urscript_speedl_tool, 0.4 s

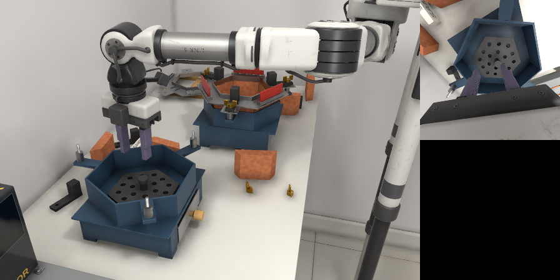R -157 421 695, 0 100 0, 87 0 -50, 46. Base. Camera 1369, 0 50 87, 100 0 0

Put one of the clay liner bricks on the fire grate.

speedl(in_tool([0.117, -0.221, 0.029, 0.01, 0.01, -0.37]), a=5)
rq_move(148)
set_base([0.000, 0.000, 0.000])
